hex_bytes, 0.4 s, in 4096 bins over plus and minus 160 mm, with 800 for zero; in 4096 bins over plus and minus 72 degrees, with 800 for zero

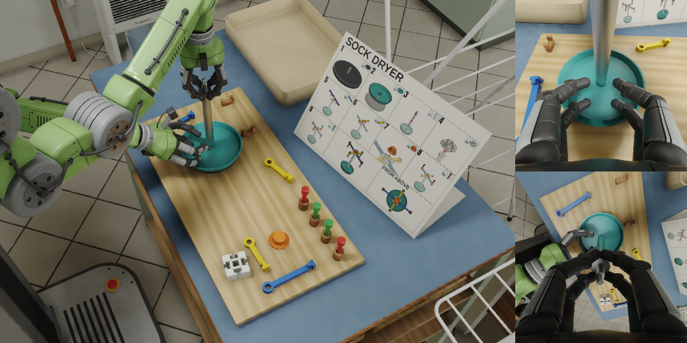R -115 868 886, 0 100 0, 99 0 17, 0, tips 19 -7 145, 18 6 146, -18 8 146, -18 -10 146. L -150 1043 868, 69 63 36, 47 0 -88, 31, tips 19 24 147, 18 -24 147, -18 -24 147, -18 24 147. Base. Camera 1108, 0 80 60, 100 0 0

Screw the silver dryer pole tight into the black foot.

7FD8057FE8017FD7E6E927FB73384680092085D80091A8668006FC861800800800800800800C0C800800800800800800800800800800800800800800800
